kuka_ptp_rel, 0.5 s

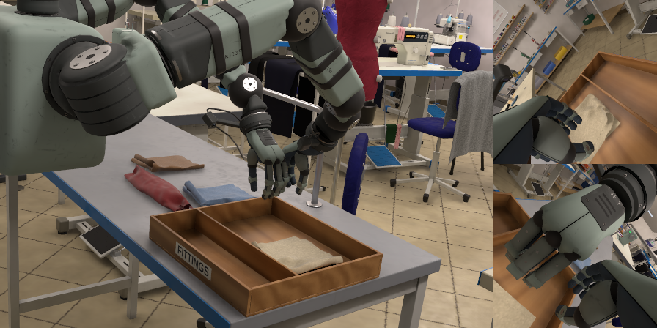R joints 120 9 10 79 -30 -38 -74, 540 -91 937, 0 0 -100, 0 100 0, 29, tips 12 19 104, 18 60 105, 3 60 105, -10 61 102. L joints 119 1 40 91 -1 -22 -72, 460 -90 940, -1 0 -100, 1 100 0, 29, tips 12 -19 104, 17 -60 105, 3 -61 105, -11 -61 103. Torso joints 747. Base. Camera -286 -992 1354, 59 75 -30, 80 -59 9

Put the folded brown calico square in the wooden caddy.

R: PTP_REL {A1 0.09, A2 0.12, A3 -0.09, A4 0.17, A5 -0.07, A6 0.05, A7 -0.11}
R: GRIP(28.4)
L: PTP_REL {A1 0.04, A2 -0.14, A3 0.07, A4 0.00, A5 0.08, A6 0.06, A7 0.10}
L: GRIP(29.0)
SET_base({forward 13.1, left 141.8, turn_left -0.14})
